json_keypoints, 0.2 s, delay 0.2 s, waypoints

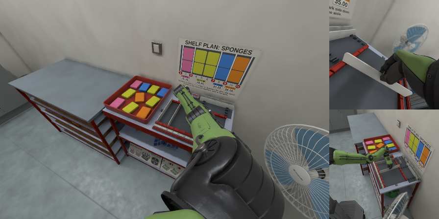R 307 -637 71, -18 -5 -98, -94 -29 18, 0, tips 14 40 124, 24 52 125, 6 53 126, -10 43 55. Base. Head -49 46. Camera 103 -61 716, 46 -52 -72, -75 -66 0
{"arm": {"points": [328.6, -631.3, 189.0, 316.7, -634.3, 69.2, 298.0, -640.1, 72.9], "thumb": [14.4, 39.5, 123.9], "index": [23.8, 52.4, 124.9], "middle": [6.0, 52.9, 126.0], "ring": [-9.9, 42.7, 55.4]}, "base": [0.0, 0.0, 0.000], "head": [-0.851, 0.798]}

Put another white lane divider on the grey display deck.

{"arm": {"points": [327.5, -632.5, 185.6, 315.4, -635.5, 65.8, 296.7, -641.3, 69.5], "thumb": [15.0, 53.9, 118.3], "index": [22.4, 47.9, 122.9], "middle": [5.8, 46.8, 123.0], "ring": [-9.9, 42.3, 55.6]}, "base": [0.0, 0.0, -0.001], "head": [-0.850, 0.798]}
